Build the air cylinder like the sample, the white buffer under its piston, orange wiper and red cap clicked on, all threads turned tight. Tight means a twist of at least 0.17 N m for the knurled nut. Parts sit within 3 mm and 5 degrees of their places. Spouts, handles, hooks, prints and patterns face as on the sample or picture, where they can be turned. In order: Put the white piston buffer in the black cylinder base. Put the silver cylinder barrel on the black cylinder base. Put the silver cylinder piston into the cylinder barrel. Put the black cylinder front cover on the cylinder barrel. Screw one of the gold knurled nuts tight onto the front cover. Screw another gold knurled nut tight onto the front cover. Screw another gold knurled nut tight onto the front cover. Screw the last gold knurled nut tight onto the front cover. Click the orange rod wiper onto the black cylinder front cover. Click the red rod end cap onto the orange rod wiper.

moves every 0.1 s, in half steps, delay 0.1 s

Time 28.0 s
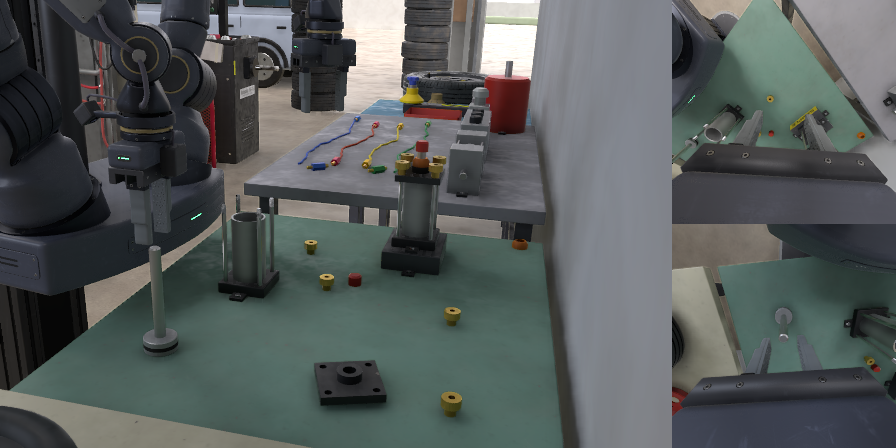C520 R439582449500600500524500597038e386467438 L492558561500600500588501547060e427466590

L507500517
L503500505
hold
hold
R499516498
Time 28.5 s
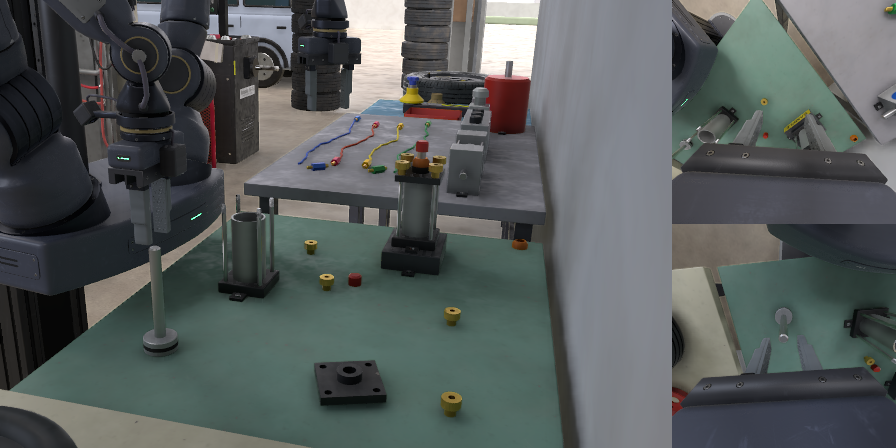C520 R439582449500600500524500597038e386467438 L494558565500600500588500547060e427466590

R501532497501500497500
R502540499
R498536501
R498524501
R497514499
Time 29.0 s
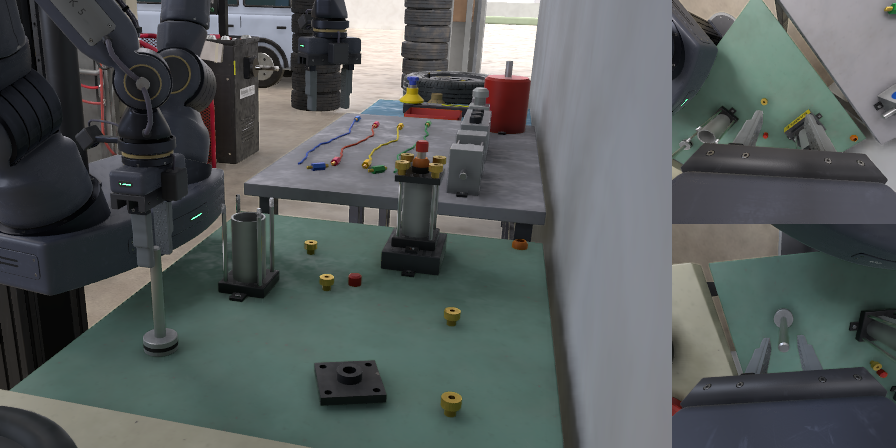C520 R439590449500600500524500597038e393469436 L494558565500600500588500547060e427466590

R497508499
hold
hold
R498498501500500500462
hold
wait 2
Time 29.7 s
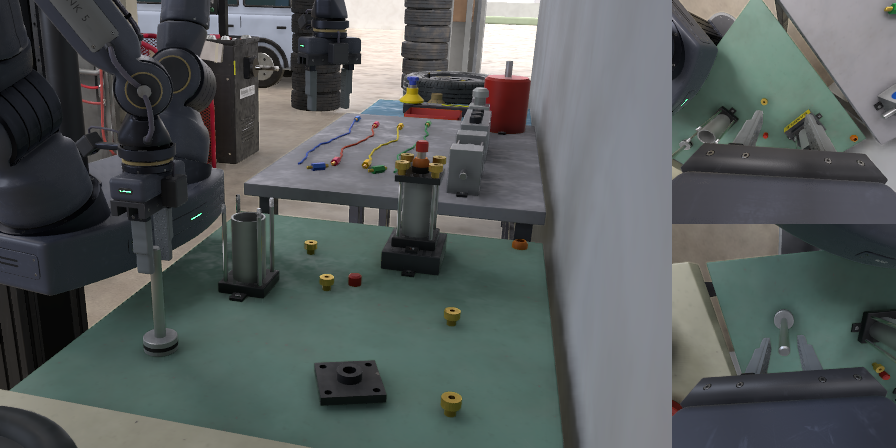C520 R439592449500600500524500597038e396469435 L494558565500600500588500547060e427466590

hold
hold
hold
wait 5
R501476511
R508450523
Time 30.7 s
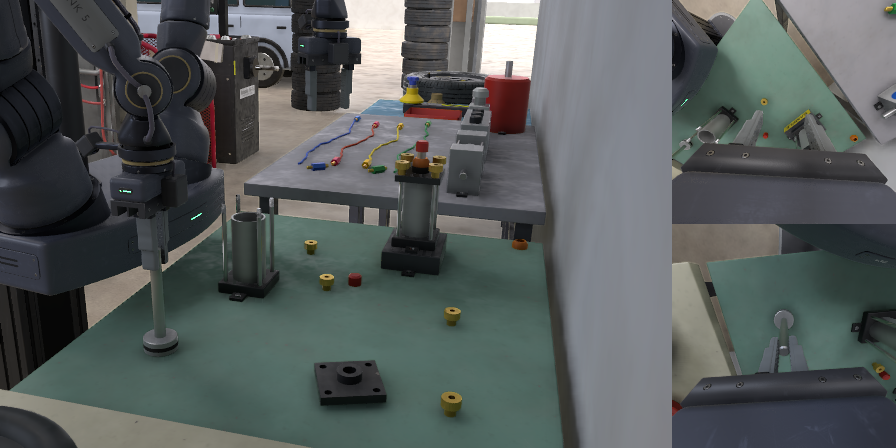C520 R439592449500600500524500597014e396469435 L494558565500600500588500547060e427466590

R519426547
R529412568
R535406583
R537408587
R537412587
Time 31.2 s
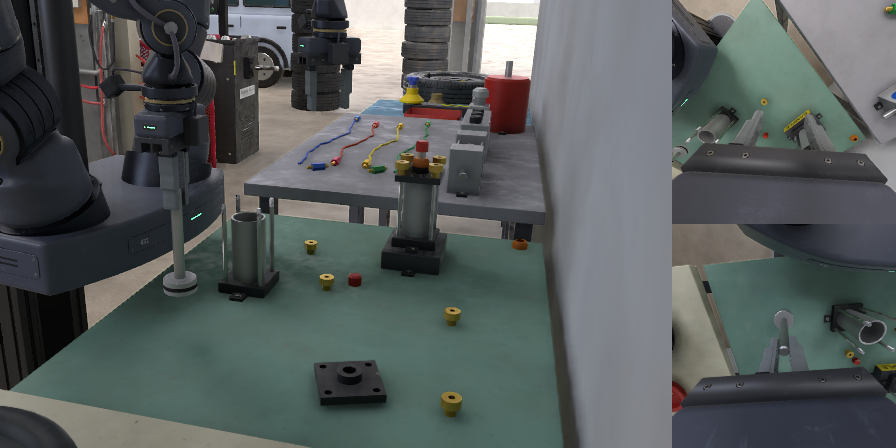C520 R446572463500600500524500597014e387467440 L494558565500600500588500547060e428466590

R538414593
R540422597
R541432598
R540458597
R539482590
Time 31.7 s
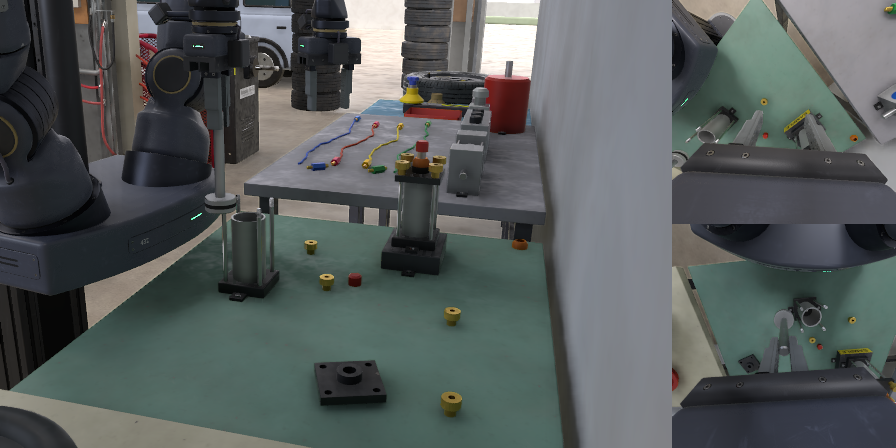C520 R456551488500600500524500597014e397466444 L494558565500600500588500547060e427466590

R527502565
R513512536
R503510514
hold
hold
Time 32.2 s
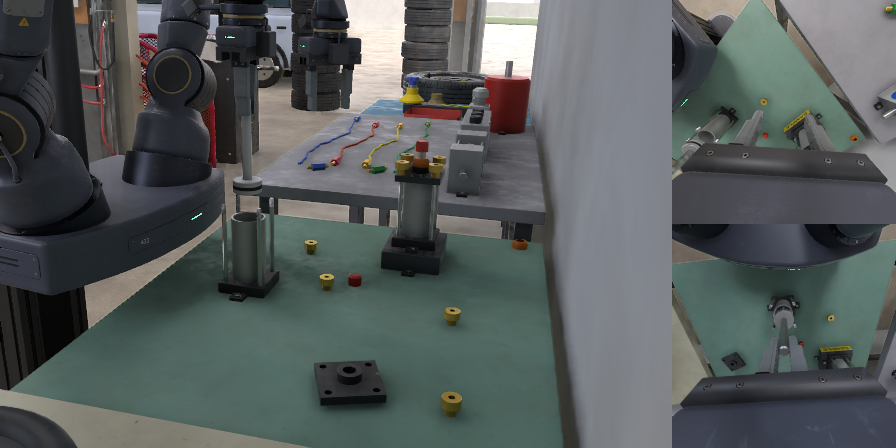C520 R463550503500600500525500597014e411468450 L494558565500600500588500547060e427466590

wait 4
R496498497
hold
hold
hold
R499520498
